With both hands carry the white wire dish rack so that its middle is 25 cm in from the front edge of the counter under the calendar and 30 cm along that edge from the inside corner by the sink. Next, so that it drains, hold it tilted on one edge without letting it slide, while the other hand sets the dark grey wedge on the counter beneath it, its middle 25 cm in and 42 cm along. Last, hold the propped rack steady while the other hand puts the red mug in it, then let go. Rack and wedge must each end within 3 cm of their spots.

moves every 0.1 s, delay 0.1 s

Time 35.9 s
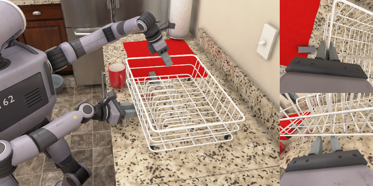C536 R497660441584532545544508411030e401639364 L531638492546589499522487403013e464621542

R499508501499500503500 L500508498493503502500
R499508500499500503500 L500507499494500502500
R499507499499500503500 L500507499493499502500
L500504500496500503500
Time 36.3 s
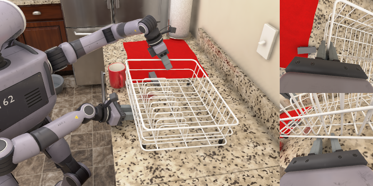C536 R497664441582537544544509411030e401637365 L532643492544590495520485403012e463623543

L499499500500500503500
hold
hold
R500500501 L500499501498498501500
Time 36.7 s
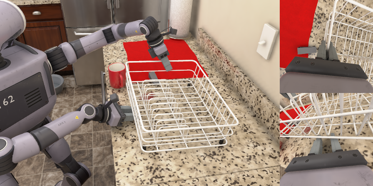C536 R497664441582537544544509411030e401637365 L532643492542591497519488403011e464622542

hold
L500501500501498501525
hold
hold
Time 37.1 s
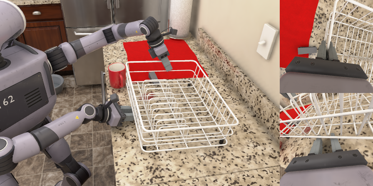C536 R497664441582537544544509411030e401637365 L532644492542591500519491402010e464622542

hold
R499498500500500500500
hold
L498499501
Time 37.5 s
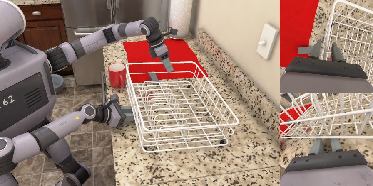C536 R497664441582538544544510411030e401638365 L532643492542591498520489403036e464622542

R500498500 L495492500
L491482500
L487472500
R500497500 L484466501
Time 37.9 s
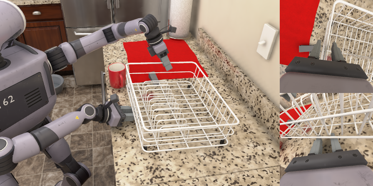C536 R497664441582537544544510411030e401637365 L528636492542591498521489403036e464621541

R501492500 L481463504501503499500
R502487501e500494500 L478465510501508499518
R503483501500500499500e501492501 L476475523502520499500e486503517
R504482501 L475487535503530499500
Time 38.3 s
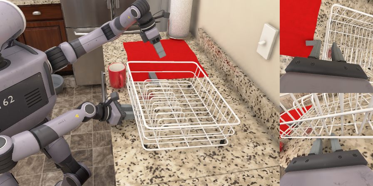C536 R498660441582537544544510411030e402635365 L519622497543590493505491401036e461619544

R505481501500500499500 L473493541503536498500
R505484501 L474498542503537497500
R506483501501500499500 L477503540501538495500
R506483501 L481510536498537493500
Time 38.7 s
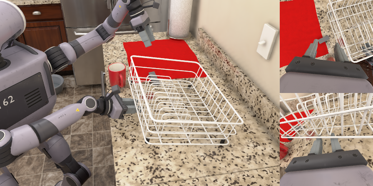C536 R500652442582536545544511411030e402629367 L508620515539588473451495413054e451630555

R507483501 L489523529492534489500
R507483501 L497536520485531486500
R507484501500500499500 L505545511479525484500
R507484501 L510548504476520484500e467543504
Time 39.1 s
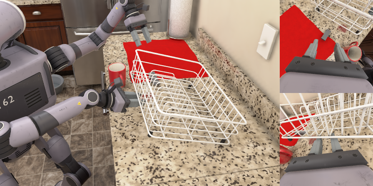C536 R502645442582535545544511411030e403624370 L505632525536574443419496442054e434647563

R507486501 L510544501478517486500e480538496
R506488501 L509538499481514488500e489530493
R503493500500500499500 L507534496486510491500e494522493
L506532494491506494500e497517494
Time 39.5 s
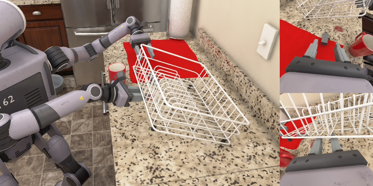C536 R505640443582535545544511411030e403620372 L510652525531542415406499465054e428661561

L504525493496503497500e498511495
L503517493
L501509495
hold
